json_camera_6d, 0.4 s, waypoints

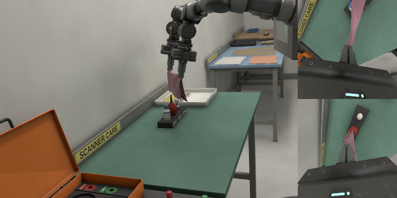R 111 -162 1822, -11 97 21, 97 6 22, 2. L 150 -111 1625, -12 97 21, 97 7 22, 3. Base. Camera 625, -10 -96 -27
{"right": {"position": [0.111, -0.162, 1.822], "rotation": [-0.201, -0.230, 0.952, 0.973, 0.063, 0.221], "gripper": 0.002}, "left": {"position": [0.150, -0.111, 1.625], "rotation": [-0.199, -0.228, 0.953, 0.973, 0.070, 0.220], "gripper": 0.003}, "base": [0.000, 0.000, 0.000]}

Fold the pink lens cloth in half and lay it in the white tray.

{"right": {"position": [0.076, -0.167, 1.845], "rotation": [-0.289, -0.227, 0.930, 0.946, 0.083, 0.314], "gripper": 0.000}, "left": {"position": [0.140, -0.119, 1.646], "rotation": [-0.286, -0.223, 0.932, 0.947, 0.086, 0.311], "gripper": 0.002}, "base": [0.000, 0.000, 0.000]}
